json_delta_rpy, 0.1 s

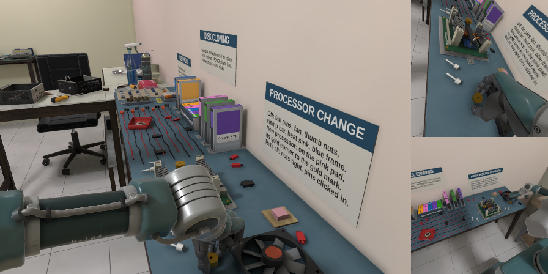R 531 -385 15, 0 0 -100, 68 73 0, 30, tips 15 24 124, 24 69 125, 6 69 125, -10 40 66, -21 39 59. Base. Camera 371 -772 429, 34 86 -38, 93 -37 -1

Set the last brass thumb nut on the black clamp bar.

{"arm": {"grip": 0.21, "thumb": {"thumb_x": 0.0, "thumb_y": -2.8, "thumb_z": 0.0}, "index": {"index_x": 0.0, "index_y": -2.6, "index_z": 0.0}}}
